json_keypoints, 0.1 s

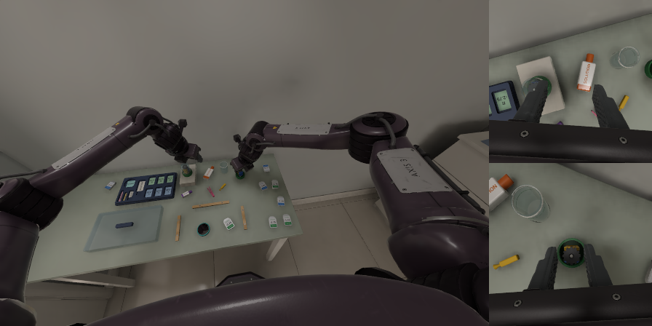R 606 -62 65, 35 17 -92, 46 -89 1, 32. L 622 136 146, 37 -14 -92, -35 -94 0, 54. Base. Head -9 50. Camera 134 -10 667, 63 -10 -77, -15 -99 0
{"right": {"points": [563.5, -82.1, 175.5, 593.7, -38.5, 64.8, 617.5, -84.5, 65.3]}, "left": {"points": [577.8, 151.8, 256.3, 609.1, 100.7, 145.9, 634.7, 170.4, 145.9]}, "base": [0.0, 0.0, 0.000], "head": [-0.151, 0.869]}

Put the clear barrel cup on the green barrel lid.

{"right": {"points": [556.4, -89.2, 192.5, 586.7, -44.7, 82.1, 610.5, -90.7, 82.3]}, "left": {"points": [580.0, 118.7, 252.3, 611.3, 67.9, 141.8, 636.9, 137.6, 142.0]}, "base": [0.0, 0.1, 0.000]}
